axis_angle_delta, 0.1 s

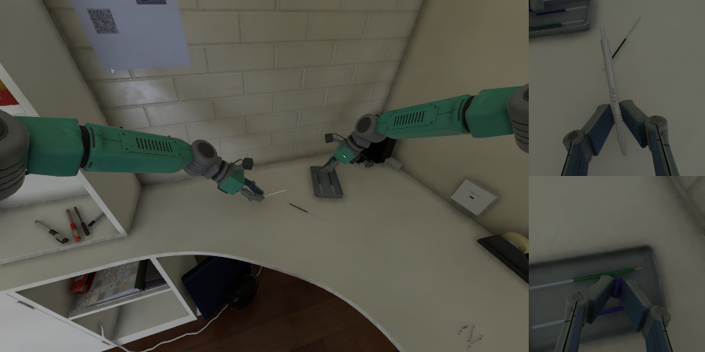R 673 -368 44, 29 39 -88, 80 -60 0, 10. L 564 -92 64, -8 -72 -69, -99 11 0, 9. Base. Camera 129 -20 499, 76 -15 -63, -20 -98 0

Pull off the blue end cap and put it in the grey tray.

right position: -0.1 -0.1 -1.7; rotation: 0.23 -0.06 -0.97 0.5; gripper: 0.0
left position: 0.0 0.0 0.0; gripper: 0.0
base: 0.0 0.0 0.0
